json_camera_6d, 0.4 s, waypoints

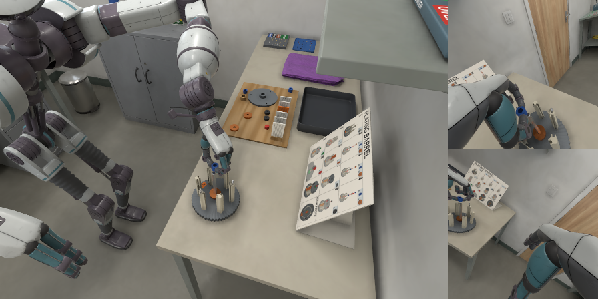R -353 206 505, 2 68 73, 96 19 -19, 119, tips 21 -14 152, 30 130 154, 6 130 155. L -28 63 846, -6 79 61, -72 -45 52, 6, tips 25 -38 133, 30 -75 136, 9 -56 79. Base. Camera 844, -2 -68 -73
{"right": {"position": [-0.353, 0.206, 0.505], "rotation": [0.270, -0.708, 0.653, 0.963, 0.188, -0.195], "gripper": 0.119, "thumb": [0.021, -0.014, 0.152], "index": [0.030, 0.130, 0.154], "middle": [0.006, 0.130, 0.155]}, "left": {"position": [-0.028, 0.063, 0.846], "rotation": [-0.687, 0.411, -0.599, -0.724, -0.453, 0.520], "gripper": 0.006, "thumb": [0.025, -0.038, 0.133], "index": [0.030, -0.075, 0.136], "middle": [0.009, -0.056, 0.079]}, "base": [0.000, 0.000, 0.000]}

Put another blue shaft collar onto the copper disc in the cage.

{"right": {"position": [-0.353, 0.205, 0.505], "rotation": [0.269, -0.709, 0.652, 0.963, 0.186, -0.195], "gripper": 0.119, "thumb": [0.021, -0.014, 0.152], "index": [0.030, 0.130, 0.154], "middle": [0.006, 0.130, 0.155]}, "left": {"position": [-0.034, 0.074, 0.843], "rotation": [-0.683, 0.412, -0.603, -0.728, -0.451, 0.517], "gripper": 0.000, "thumb": [0.028, -0.058, 0.124], "index": [0.030, -0.056, 0.125], "middle": [0.009, -0.056, 0.079]}, "base": [0.000, 0.000, 0.000]}
